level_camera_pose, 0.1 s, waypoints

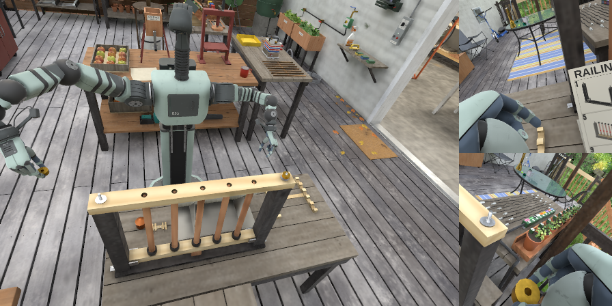R -469 616 493, 31 94 15, 43 0 -90, 13, tips 13 21 104, 12 56 105, 5 37 53, -8 36 47. L 312 856 945, -38 87 -32, -64 0 76, 26, tips 13 -13 105, 13 -66 105, 5 -36 62, -8 -34 55. Base. Camera 1814, 10 68 73, 99 -15 0
R383654373531594515543500410013t500500500i500500500m500500500r500500500 L578714486462587468436500576026t500500500i500500500m500500500r500500500 B500500500

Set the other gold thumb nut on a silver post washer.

R404652376533594509525500403000t501515496i502487496 L578714486462587468436500577026r500500499
